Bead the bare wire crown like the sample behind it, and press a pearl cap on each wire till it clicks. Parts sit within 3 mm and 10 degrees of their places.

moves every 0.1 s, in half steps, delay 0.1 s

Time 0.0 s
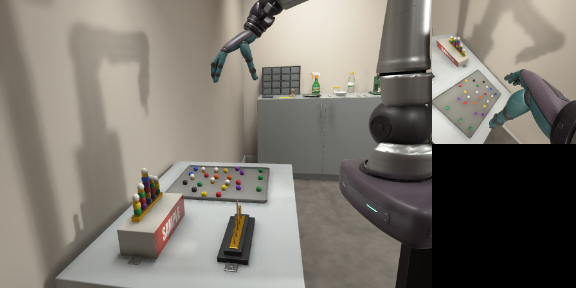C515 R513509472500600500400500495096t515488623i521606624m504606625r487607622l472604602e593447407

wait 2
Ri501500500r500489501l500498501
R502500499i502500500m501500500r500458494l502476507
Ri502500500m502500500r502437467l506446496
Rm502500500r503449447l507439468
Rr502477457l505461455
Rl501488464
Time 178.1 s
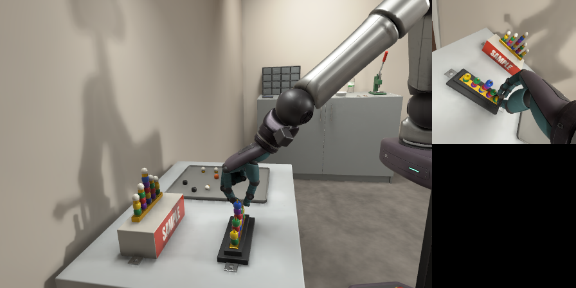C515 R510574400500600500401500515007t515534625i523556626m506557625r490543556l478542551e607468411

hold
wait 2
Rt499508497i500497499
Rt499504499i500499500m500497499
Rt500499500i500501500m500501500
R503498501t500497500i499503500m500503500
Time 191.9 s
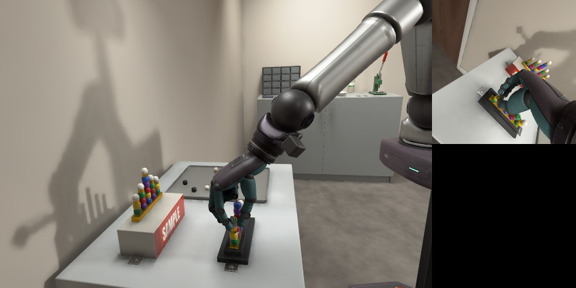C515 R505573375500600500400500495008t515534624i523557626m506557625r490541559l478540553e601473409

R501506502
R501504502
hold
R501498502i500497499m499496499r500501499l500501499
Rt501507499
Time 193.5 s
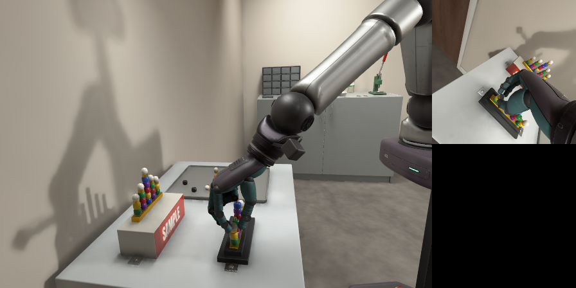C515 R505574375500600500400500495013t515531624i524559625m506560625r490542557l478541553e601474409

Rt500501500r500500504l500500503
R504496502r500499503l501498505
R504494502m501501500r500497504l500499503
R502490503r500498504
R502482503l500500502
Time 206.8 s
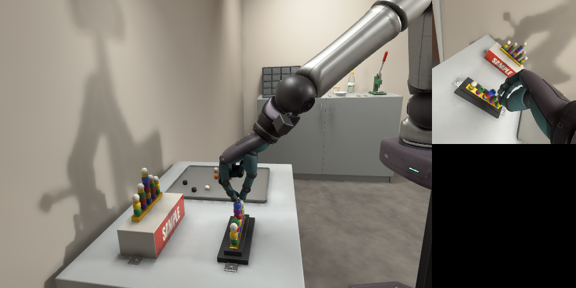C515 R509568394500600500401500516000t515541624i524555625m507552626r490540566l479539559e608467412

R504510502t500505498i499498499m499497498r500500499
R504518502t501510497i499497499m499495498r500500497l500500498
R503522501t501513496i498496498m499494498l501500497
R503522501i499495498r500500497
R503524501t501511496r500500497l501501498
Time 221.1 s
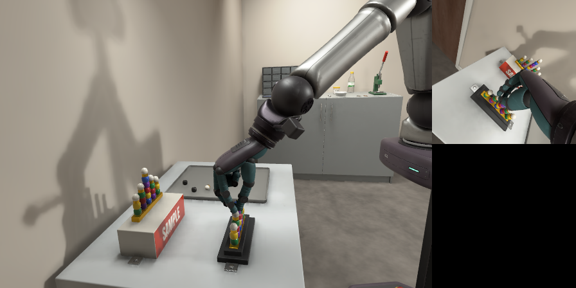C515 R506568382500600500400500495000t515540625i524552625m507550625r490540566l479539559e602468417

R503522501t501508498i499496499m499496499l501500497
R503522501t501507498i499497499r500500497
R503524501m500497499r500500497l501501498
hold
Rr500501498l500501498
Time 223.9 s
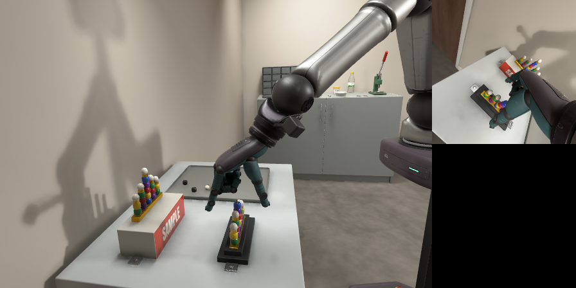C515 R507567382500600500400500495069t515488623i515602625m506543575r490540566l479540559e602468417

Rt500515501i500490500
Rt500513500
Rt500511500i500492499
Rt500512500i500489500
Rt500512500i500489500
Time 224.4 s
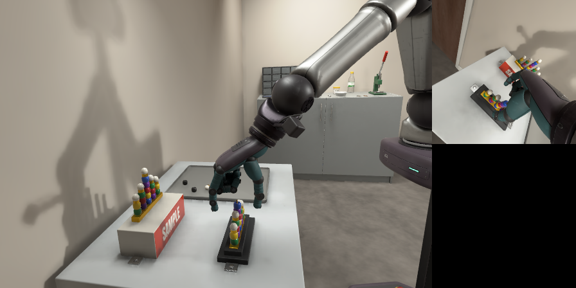C515 R507567382500600500400500495042t515508624i515586625m507543575r490540566l479540559e602468417

R501496502t500511500i500488500
Rt500509500i500488500
Rt500509500i500490500
Rt500508500
Rt500502499i500496499
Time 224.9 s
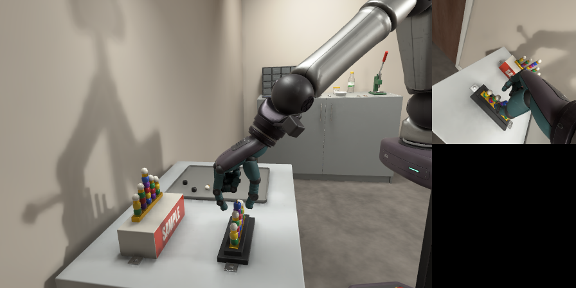C515 R506567381500600500400500495019t515522625i515569626m507543574r490540566l479540559e602468417

Rt501506498i501491498m500500498r500501498l500500499
Rt500501500i500498500m500501500r500501500l500499500
Rt500505499i500496499m500500499r500500499
Rt500508498i500494498m500500497r500500497l500500497
R502498503t500499501i500503501m500500501r500500501l500500501
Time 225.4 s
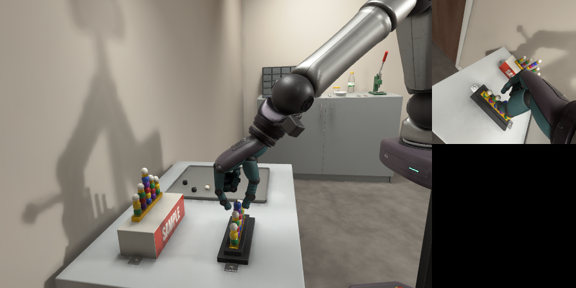C515 R506567381500600500400500495008t515529623i516562624m507543573r490540565l479539559e602468417

R502488511i499506502
R498480523498504501500r500500502l500500502
R491476550498510501500r500500501
R483482579500516500500
R478494605500522500500
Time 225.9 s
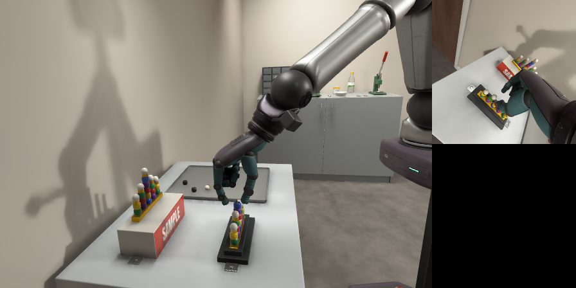C515 R506565385500600500400500497012t515528625i515566626m507544574r490540566l478539559e603466419

R473502620500526500500
R473508627500528500500
R472512630500528500500
R472516633500528500500
R472520630500528500500
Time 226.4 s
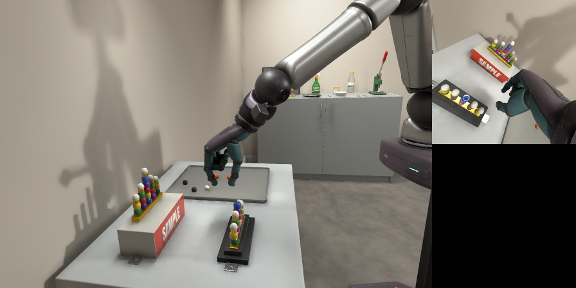C515 R500565409500600500401500516012t515527625i515566626m507544575r490540566l478539559e601465424

R472524630500528500500
R473526627501526502500
R473530623501526502500
R475530615501524502500
R478534598500522500500e461528529
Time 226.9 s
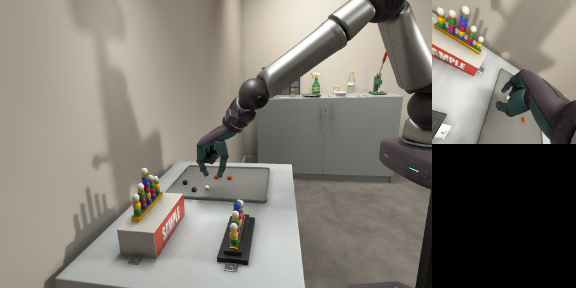C515 R493570437500600500406500535013t515527625i515566626m507544575r490540566l478539559e594469430

R486532579500516500500
R490530553500512500500
R496524531
R498516513
R500506507
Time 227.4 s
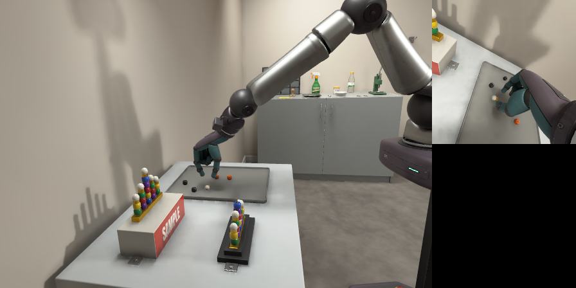C515 R490578453500600500411500546013t515527625i515566626m507544575r490540566l478539559e587474434

hold
hold
R503498501
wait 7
R498506497
R495514491
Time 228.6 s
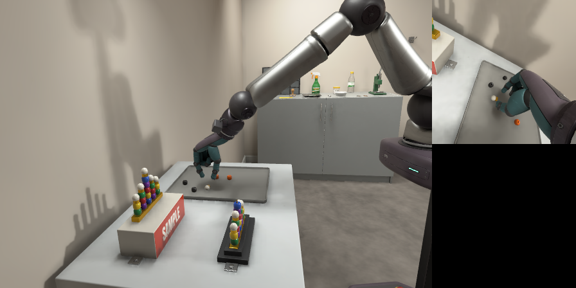C515 R490578454500600500412500547013t515527625i515566626m507544575r490540566l478539559e587474434

R495520491
R498518497
R502512499
R503506501
hold
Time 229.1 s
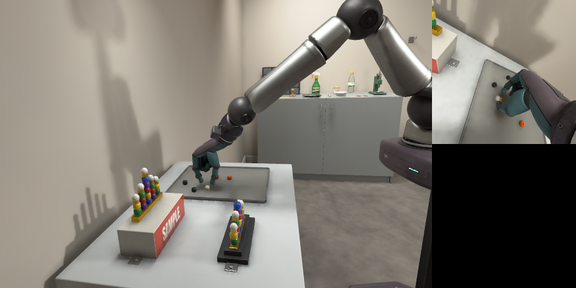C515 R489582452500600500412500547013t515527625i515566626m507544575r490540566l478539559e585477433

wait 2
R501500502
R501504502
R501510502
R501512502
R503514501
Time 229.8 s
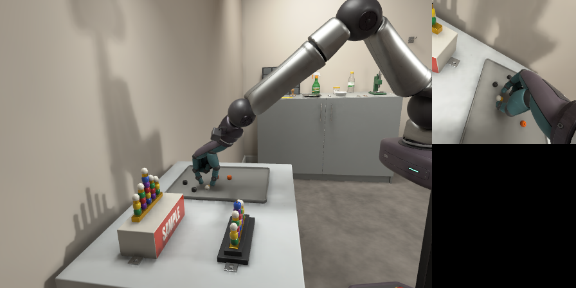C515 R489584452500600500412500547013t515527625i515566626m507544575r490540566l478539559e584477433

R503514501
R503512501
R501510502
R501506502
R501504502
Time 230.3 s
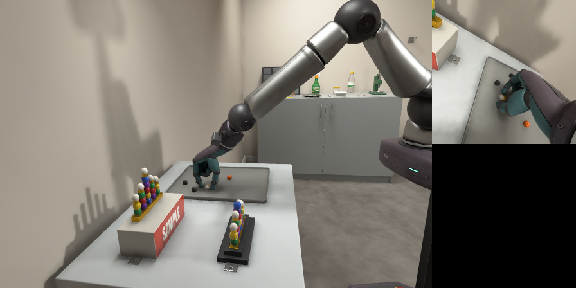C515 R489586452500600500412500547013t515527625i515566626m507544575r490540566l478539559e583479432

hold
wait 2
Rt500507500i501493500
hold
Rt500506500i501493500
Rt500506500i501493500
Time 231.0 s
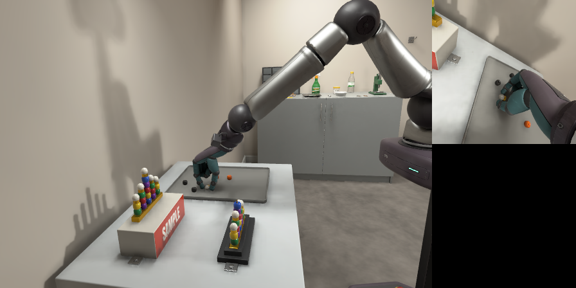C515 R489587452500600500412500547005t515532625i516561626m507544575r490540566l478539559e583479432

Rt500503499i500495499
Rt500508497i501491496m500500498r500500498l501500498
Rt501511496i502489495m500500497r500500497
Rt501512496m500500497l501501497
Rt501513496i502489496m500500497r500500497
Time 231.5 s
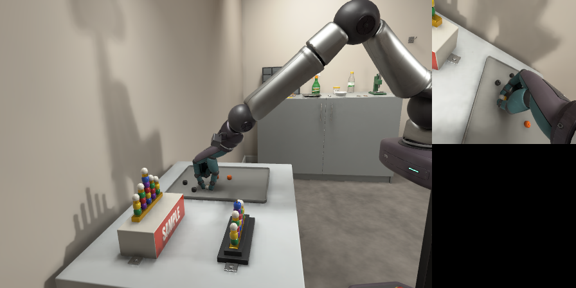C515 R489587452500600500412500547003t515533625i516558625m507544573r491540564l479539558e583479432

Rm500500497r500500497l501500498
Ri501488496m500500497l500500498
Rm500500497r499500497l500500498
R503496501t502513496m500500497l500500498
R503478505500496500500i502488496m500500497r500501497l500501498
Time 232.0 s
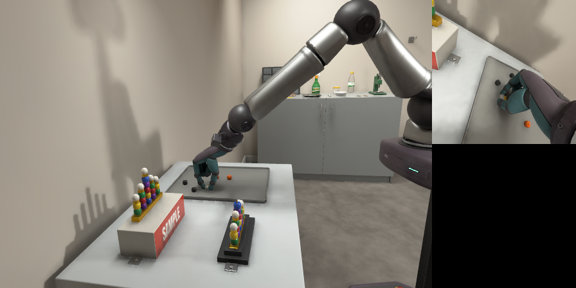C515 R489587452500600500412500547002t515534624i516558625m507544568r490540560l479540555e583479432

R505460509500490500500m500500497l500501498
R507454519500478500500
R511464526500468500500m500501497r499501498l500501498
R512492530500464500500
R511516529498466501500
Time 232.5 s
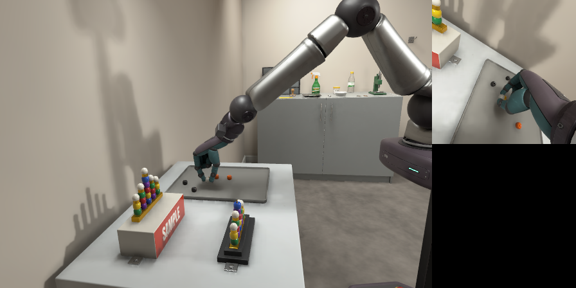C515 R490580455500600500406500534002t515534624i516558625m507545564r490541557l478541551e586473443

R507530519498476501500r500502499
R505528511498486501500
R504518502
hold
hold
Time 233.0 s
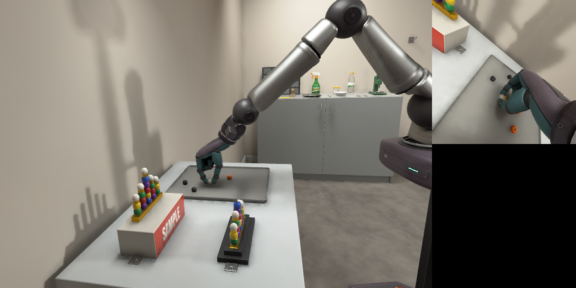C515 R491585458500600500402500521003t515534624i516558625m507545563r490543556l478542551e585474451

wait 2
R501502502
R501506502
R501506502
R500504500
R503502501
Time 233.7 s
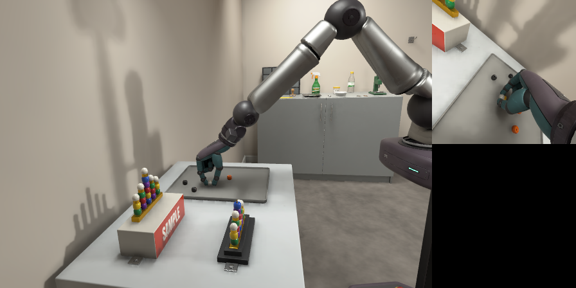C515 R491586458500600500402500521003t515534624i516558625m507545563r490543556l478542551e584475451

R503502501
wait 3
Rt501510497i501491497
Rt500503499i500497499
Rt500499500i500501500
Rt500497500i500503500
Rt500495500i499505500
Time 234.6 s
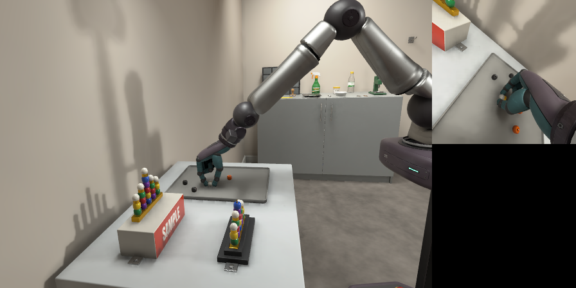C515 R491587458500600500402500521004t515533624i516560626m507545563r490543556l478542551e584475451

Rt500492500i499508500m500499505r500498504l500499504
Rt500495500i499506500m500499504l500499503
Ri500503500m499499507r500498507l501498506
Rr500500504l500500503
Rm499501504r500500502l500500503
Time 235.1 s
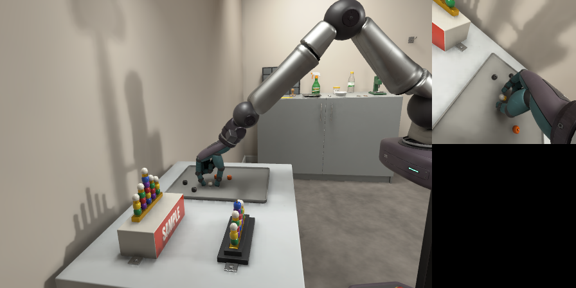C515 R491587458500600500402500521015t515526624i515568626m507544567r490541560l478540554e584475451

Rm500501503r500500502l500500502
Rm500500502
Rm500500502r500500502
R500496500m500500502r500500502l501500501
R500492500m500500502
R501482502r500499501
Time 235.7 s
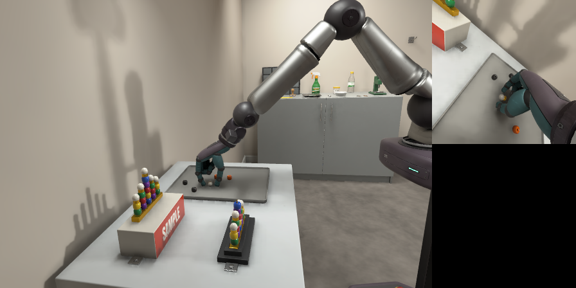C515 R491587458500600500402500521015t515526624i515568626m506544573r490541565l479540559e584475451

R503472501l500499501
R503460501
R503456501
R501466502
R501480502
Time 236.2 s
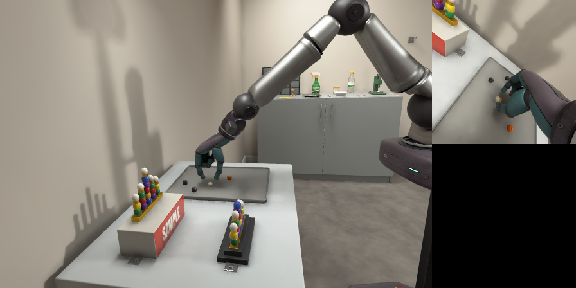C515 R491580458500600500402500521015t515526624i515568626m506544574r490540566l478539560e586472452

hold
hold
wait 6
R501490497509496499500t500502500i500499500
R503482493520494497500
R502476487533490496500t500501500
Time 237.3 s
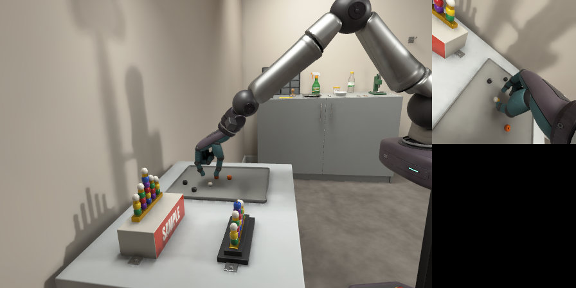C515 R491578458500600502402500520014t515527624i515567626m506544574r490540566l478539560e588471452

R502480485540488496500i500499500
R502486480545488496500
R502494480546488498500
R502500480547486497500
R503506482547486497500
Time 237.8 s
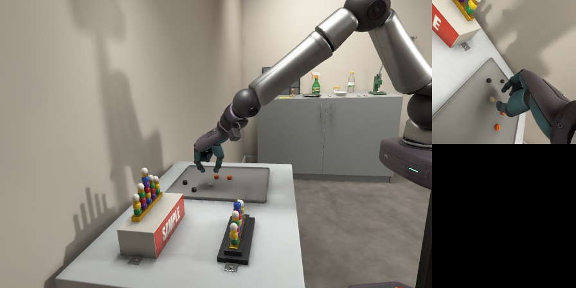C515 R491575455501595532401498511013t515527624i515567626m506544574r490540566l478539560e589472434

R504512483546486495500
R502516485545488496500
R502520487540488496500
R501520490534490498500
R503518493522494498500
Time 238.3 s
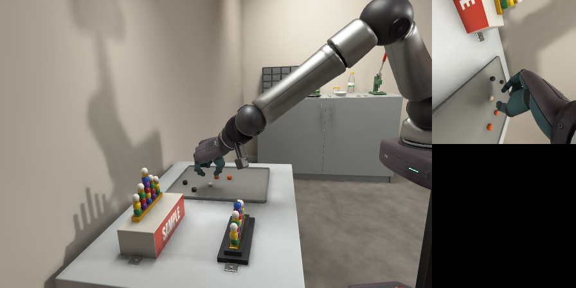C515 R491578453500579561400499500013t515527624i515567626m506544574r490540566l478539560e589481413

R503514498512496500500
R503510501
R502504503
hold
hold
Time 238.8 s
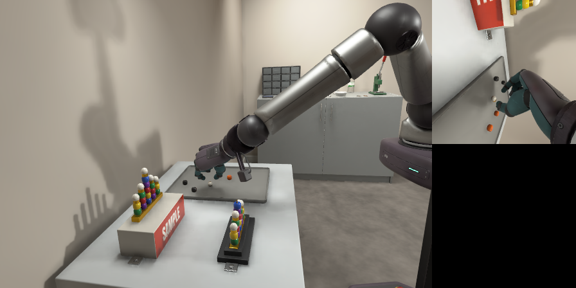C515 R491580453498574567400500498013t515527624i515567626m506544574r490540566l478539560e589487406

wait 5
R502508503
R502518503e491510501
R503522508e488514500
R502518511
hold
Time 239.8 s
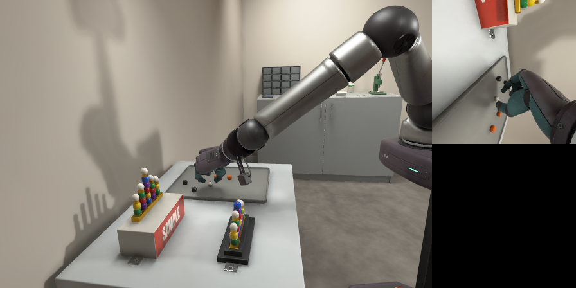C515 R491583453498574567400500498013t515527624i515567626m506544574r490540566l478539560e588488406

R501504506
hold
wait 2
R502500503
R501504506
R502508511
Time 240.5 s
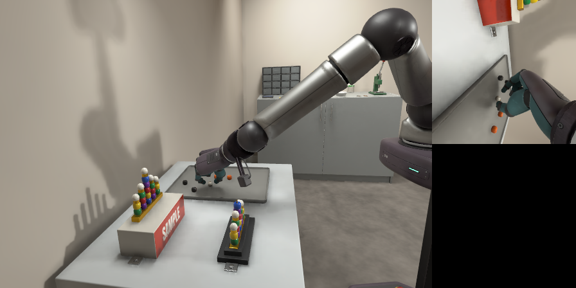C515 R491584454498574567400500498013t515527624i515567626m506544574r490540566l478539560e587489406

R503510512
R503508512
R502508511
R502508511
R501508509
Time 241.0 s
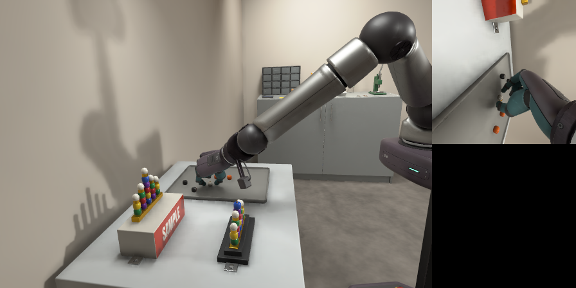C515 R491586456498574567400500498013t515527624i515567626m506544574r490540566l478539560e587491406

R501506509
hold
hold
hold
Rt500505500i500494500
hold
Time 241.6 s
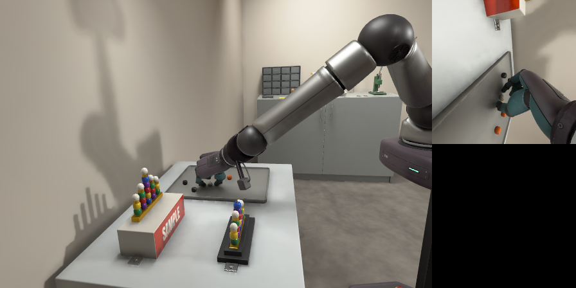C515 R491588457498574567400500498013t515527624i515567626m506544574r490540566l478539560e586492405

Rt500505500i500493500
Rt500505500i501493500
Rt500504500i501493500
Rt500501500i501494499
Rt500504498i501492497m500500499l500500499
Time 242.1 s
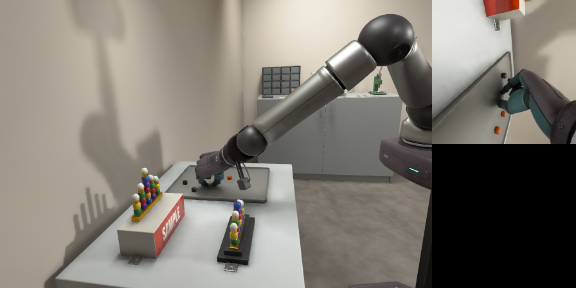C515 R491587457498574567400500498004t515533625i515560627m506544574r490540566l478539560e586492405

Rt501509497i502489496m500500497r500500497l501500498
Rt501508497i501493497l501501497
Rt501507498i501495498m500500497r500500497
Rm500500497r500500497l500500497
Rt501506499m500500497l500500498
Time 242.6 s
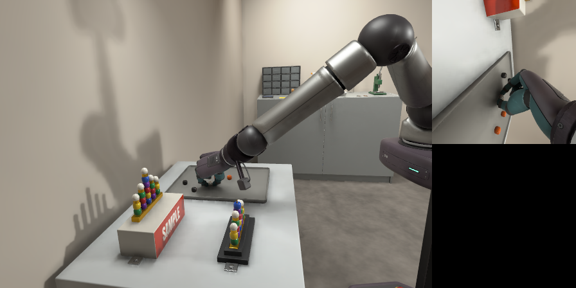C515 R491587457498574567400500498003t515533624i516558626m506544570r490540562l479540556e586492405

Rm500500497r500501498l500501498
hold
hold
hold
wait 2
R502488503483500499500
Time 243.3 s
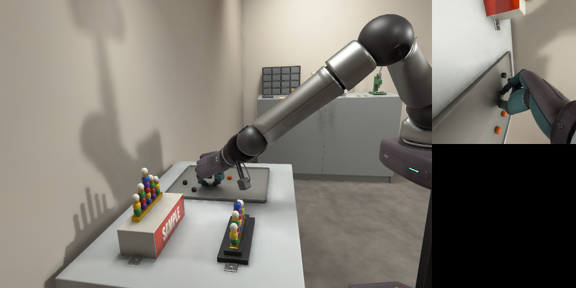C515 R491587457498574567400500498003t515533625i516558626m506544568r490541560l479540554e586492405

R501478506468500498500
R502470511456500497500
R502470511452500499500t502507498i501493498m500500499r500501499
R502470511452498499500i501494498l500500499
R501472509452498499500t501508498i501493498
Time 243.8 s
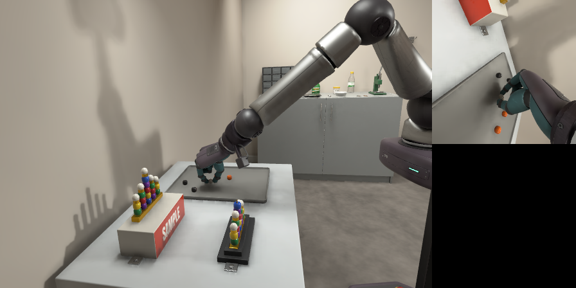C515 R491584457499589546400501498003t515533624i516558626m506544567r490541560l479541554e585480422

R500476512452498499500t501509498i501492498m500500498r499501498l500500499
R500482512450500498500t501510497i501491497m500500497l500501498
R500488512450500498500t501511497i501489497r500501498
R500492512450500498500t501512496i502488496m500501498r500501498
R500498512452498499500
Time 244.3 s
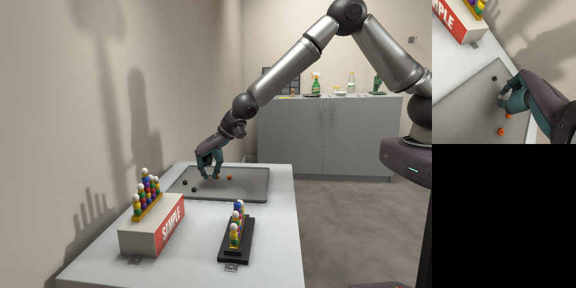C515 R491581458500599512400501497003t515533624i516558626m506544564r490543557l478541552e587472455

R500504512452498499500l500500499
R502510511452498499500m500500499
R502512511450500498500
R502514511450500498500
R501516509450500498500
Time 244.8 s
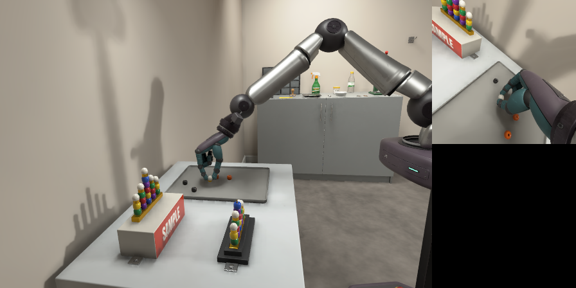C515 R491582459502597477400501495003t515533624i516558626m506545563r490543556l478542551e589482487

R501514509451498500500
R501514506455498500500
R503508505468498501500t501511497i501490497
R503502501483500499500t501510497i501491497
Rt501506498i501495498m500500501
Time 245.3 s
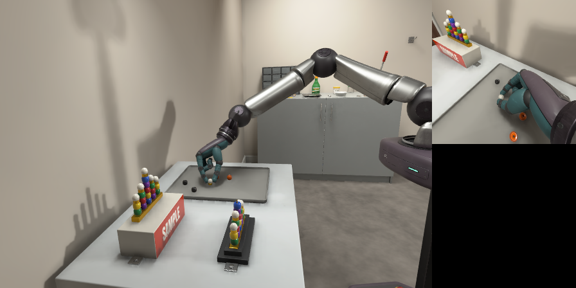C515 R491584460503585448400500494003t515533624i516558626m506545563r490543556l478541551e593502510

Rm500499502r500499501l501500501
R502500499m500499503r500499502l501499502
hold
hold
R501500497
hold
